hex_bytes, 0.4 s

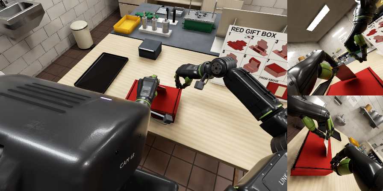R 132 558 510, -13 98 12, -73 -17 66, 0, tips 15 38 125, 23 50 125, 6 51 126, -10 40 66, -22 39 59. L 25 530 494, 23 64 73, -15 77 -62, 0, tips 12 -42 123, 21 -50 124, 8 -52 124, -10 -43 56, -22 -41 51. Base. Camera 1549, -4 77 64, 100 5 0

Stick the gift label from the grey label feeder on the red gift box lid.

800800800800800800FFF81B8E679E7EA7917C77F378A7C28008007D280A7FF7E77F87E48797FA7BB715FFF8167FF7FF800800800800800800800800800800800800800800800
